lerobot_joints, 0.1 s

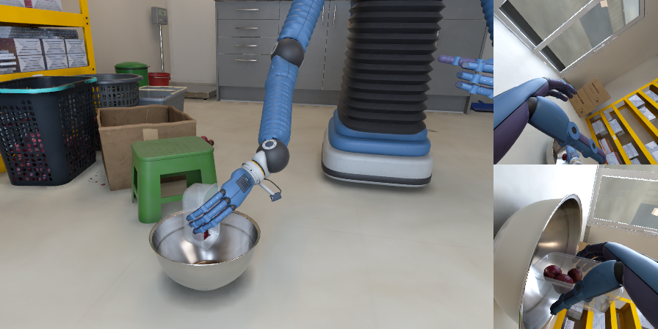R joints 50 16 -29 39 132 41 -144, 913 -503 143, 10 -79 -60, 99 8 6, 88, tips 15 -10 144, 23 95 142, 6 90 143, -10 91 138. L joints 42 16 -27 80 115 -29 12, 865 2 516, 3 -99 17, -100 -1 10, 116, tips 15 27 139, 23 -111 142, 6 -111 142, -11 -111 137. Torso joints 109. Camera 1627 -239 551, -92 -20 -34, -22 98 1
{"right_j1.pos": 50.5, "right_j2.pos": 15.8, "right_j3.pos": -28.7, "right_j4.pos": 39.4, "right_j5.pos": 132.0, "right_j6.pos": 41.4, "right_j7.pos": -144.1, "right_grip.pos": 75, "right_thumb_x.pos": 15.2, "right_thumb_y.pos": -10.5, "right_thumb_z.pos": 144.2, "right_index_x.pos": 23.1, "right_index_y.pos": 94.8, "right_index_z.pos": 142.0, "right_middle_x.pos": 5.8, "right_middle_y.pos": 89.7, "right_middle_z.pos": 142.5, "right_ring_x.pos": -10.4, "right_ring_y.pos": 90.9, "right_ring_z.pos": 137.6, "left_j1.pos": 42.5, "left_j2.pos": 16.3, "left_j3.pos": -27.2, "left_j4.pos": 80.2, "left_j5.pos": 115.1, "left_j6.pos": -28.8, "left_j7.pos": 11.6, "left_grip.pos": 100, "left_thumb_x.pos": 15.1, "left_thumb_y.pos": 26.8, "left_thumb_z.pos": 138.8, "left_index_x.pos": 23.0, "left_index_y.pos": -110.8, "left_index_z.pos": 142.2, "left_middle_x.pos": 6.0, "left_middle_y.pos": -110.8, "left_middle_z.pos": 142.1, "left_ring_x.pos": -10.5, "left_ring_y.pos": -111.5, "left_ring_z.pos": 137.5, "t1.pos": 109.2}

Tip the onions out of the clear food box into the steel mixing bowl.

{"right_j1.pos": 50.4, "right_j2.pos": 16.0, "right_j3.pos": -31.9, "right_j4.pos": 38.5, "right_j5.pos": 126.9, "right_j6.pos": 40.4, "right_j7.pos": -143.5, "right_grip.pos": 63, "right_thumb_x.pos": 14.4, "right_thumb_y.pos": 3.1, "right_thumb_z.pos": 146.3, "right_index_x.pos": 22.8, "right_index_y.pos": 81.6, "right_index_z.pos": 142.0, "right_middle_x.pos": 5.4, "right_middle_y.pos": 83.0, "right_middle_z.pos": 141.6, "right_ring_x.pos": -10.0, "right_ring_y.pos": 87.0, "right_ring_z.pos": 137.9, "left_j1.pos": 42.5, "left_j2.pos": 16.3, "left_j3.pos": -27.1, "left_j4.pos": 80.2, "left_j5.pos": 115.1, "left_j6.pos": -28.8, "left_j7.pos": 11.6, "left_grip.pos": 100, "left_thumb_x.pos": 15.1, "left_thumb_y.pos": 26.8, "left_thumb_z.pos": 138.8, "left_index_x.pos": 23.1, "left_index_y.pos": -110.8, "left_index_z.pos": 142.2, "left_middle_x.pos": 6.0, "left_middle_y.pos": -110.8, "left_middle_z.pos": 142.1, "left_ring_x.pos": -10.6, "left_ring_y.pos": -111.5, "left_ring_z.pos": 137.5, "t1.pos": 109.3}
